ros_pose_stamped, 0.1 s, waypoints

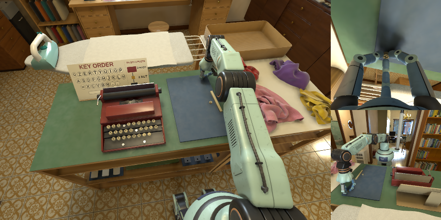R 716 -142 845, 14 -3 -99, 27 96 1, 13, tips 0 -15 147, 13 8 147, -12 7 147. Base. Head -8 56. Camera 43 200 1515, 55 -8 -83, -14 -99 0
pose: {position: {x: 0.7164, y: -0.1415, z: 0.8451}, orientation: {x: 0.137, y: 0.988, z: -0.007, w: 0.073}}
gripper: {position: 0.0133}
thumb: {thumb_x: 0.0000, thumb_y: -0.0146, thumb_z: 0.1467}
index: {index_x: 0.0129, index_y: 0.0077, index_z: 0.1466}
middle: {middle_x: -0.0124, middle_y: 0.0072, middle_z: 0.1468}
base: {forward: 0.0000, left: 0.0000, turn_left: 0.000}
head: {pan: -0.138, tilt: 0.980}

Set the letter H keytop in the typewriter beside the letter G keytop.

pose: {position: {x: 0.7084, y: -0.1404, z: 0.8451}, orientation: {x: 0.134, y: 0.988, z: -0.007, w: 0.073}}
gripper: {position: 0.0000}
thumb: {thumb_x: 0.0000, thumb_y: -0.0126, thumb_z: 0.1460}
index: {index_x: 0.0109, index_y: 0.0066, index_z: 0.1461}
middle: {middle_x: -0.0096, middle_y: 0.0053, middle_z: 0.1455}
base: {forward: -0.0006, left: 0.0000, turn_left: 0.000}
head: {pan: -0.138, tilt: 0.978}
